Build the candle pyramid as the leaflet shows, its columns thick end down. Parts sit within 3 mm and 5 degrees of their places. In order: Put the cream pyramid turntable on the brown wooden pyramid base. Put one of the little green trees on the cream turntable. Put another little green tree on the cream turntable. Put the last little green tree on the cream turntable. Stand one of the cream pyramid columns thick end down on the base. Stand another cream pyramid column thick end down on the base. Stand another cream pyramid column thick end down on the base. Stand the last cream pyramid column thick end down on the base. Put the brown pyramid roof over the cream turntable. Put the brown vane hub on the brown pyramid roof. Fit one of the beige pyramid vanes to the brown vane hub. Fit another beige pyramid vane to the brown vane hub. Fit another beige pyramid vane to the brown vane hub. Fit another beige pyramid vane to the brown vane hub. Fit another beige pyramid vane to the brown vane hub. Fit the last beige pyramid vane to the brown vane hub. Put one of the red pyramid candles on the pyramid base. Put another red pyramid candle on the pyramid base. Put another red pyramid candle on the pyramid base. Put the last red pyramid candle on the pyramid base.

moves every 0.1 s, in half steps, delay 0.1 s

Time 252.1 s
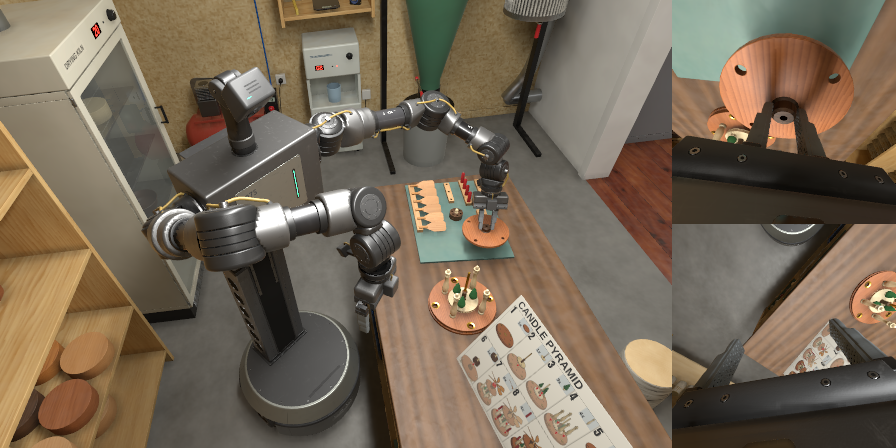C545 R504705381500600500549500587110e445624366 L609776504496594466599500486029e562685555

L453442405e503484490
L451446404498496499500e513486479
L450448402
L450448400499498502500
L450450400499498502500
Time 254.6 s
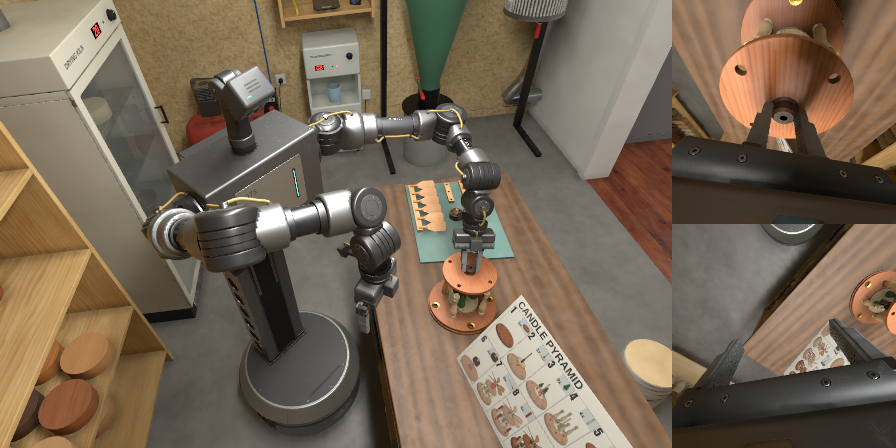C545 R505705381500600500549500587110e445624366 L580760446497594466600500492029e571683529

L500510500
L500510500
L498512499
L498512499
L499512502
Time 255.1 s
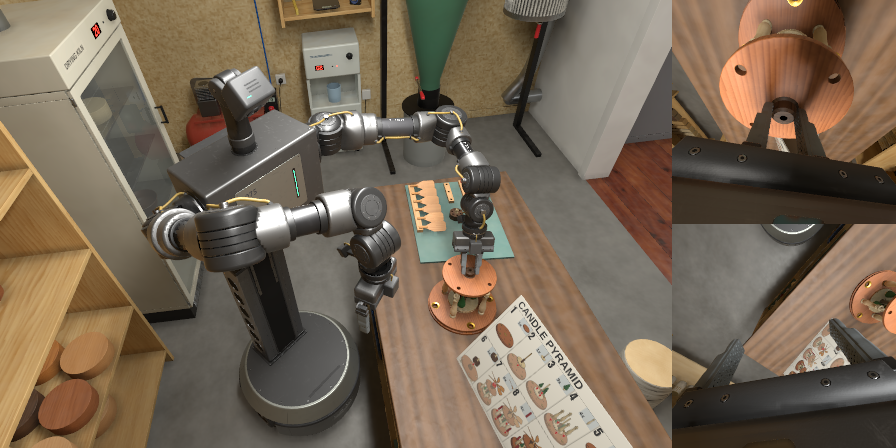C545 R505705381500600500549500587110e445624366 L580763446497594466600500492029e570685528

L500510500
L500510500
L498510499
L499512502
L500512500
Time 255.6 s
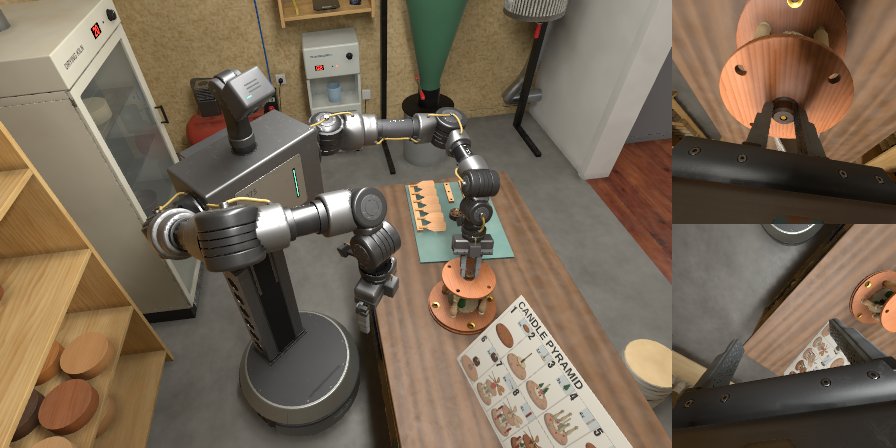C545 R505705381500600500549500587110e445624366 L580766446497594466600500492029e570686528

L500510500
L500510500
L500510500
L498512499
L498512499
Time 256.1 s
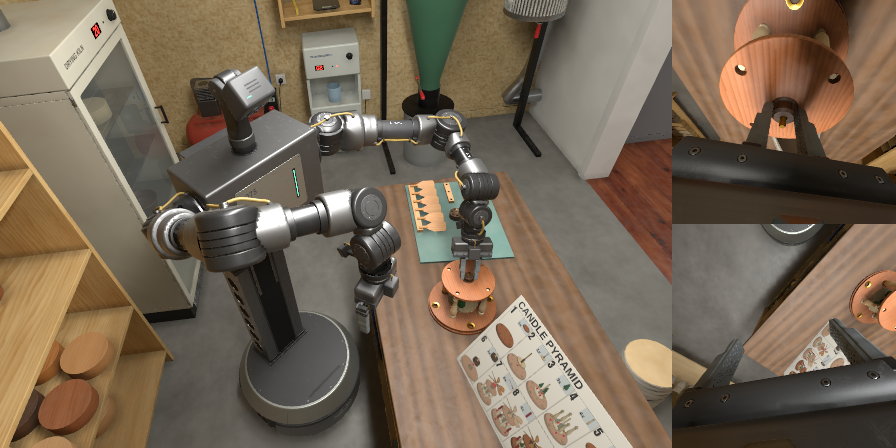C545 R505705381500600500549500587110e445624366 L580769446497594466600500492029e570688528

hold
L500502500
hold
hold
L500502500500500500513
hold
